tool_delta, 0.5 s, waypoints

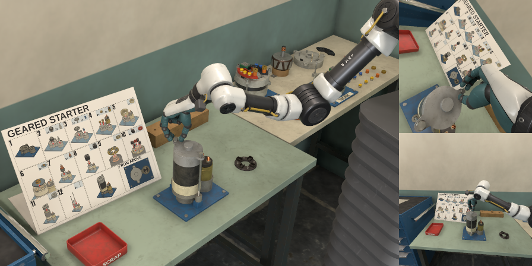R -22 902 1328, 1 100 0, -97 1 25, 15, tips 15 32 125, 23 62 125, 6 62 126, -10 40 66, -21 39 60. Base. Camera 1107, 3 56 83, 100 -5 0

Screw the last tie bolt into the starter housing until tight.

R498501500499500412501t500500500i500500499m501500500r500501499l500500500 B500500500
